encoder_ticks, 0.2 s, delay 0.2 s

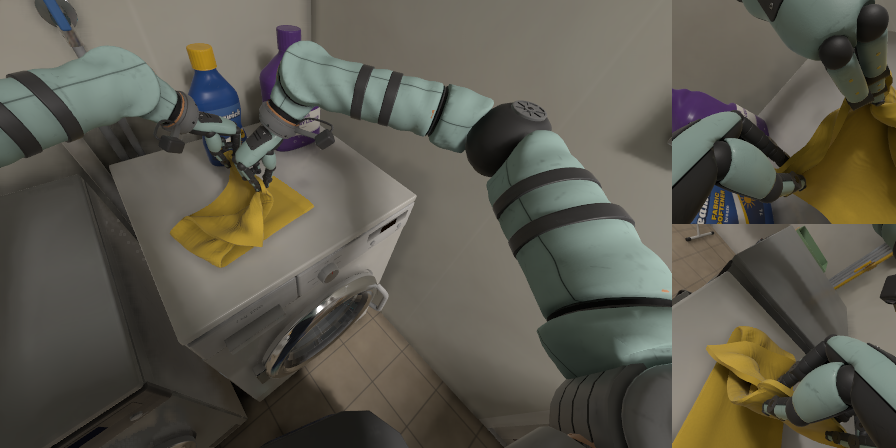R joints 99 48 -72 80 139 -76 -32, 570 -40 967, 13 -1 -99, -16 99 -3, 0, tips 12 30 105, 15 44 106, 5 38 53. L joints 104 39 -78 65 123 -58 -6, 656 2 969, 9 -4 -100, -44 90 -7, 0, tips 13 -30 105, 14 -44 105, 5 -38 53. Torso joints 177. Base. Head -20 38. Camera 185 -30 1290, 59 -27 -76, -34 -94 7
3175,2596,1231,2958,3628,1188,1686,0,12,30,105,15,44,106,5,38,53,3229,2492,1155,2788,3452,1393,1984,0,13,-30,105,14,-44,105,5,-38,53,177,0,0,2048,1818,2477

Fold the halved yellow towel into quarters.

3106,2609,1254,2919,3646,1174,1602,0,14,47,100,16,27,99,5,38,53,3222,2389,1138,2675,3422,1395,1978,0,14,-45,100,17,-30,100,5,-38,53,177,0,0,2048,1819,2477
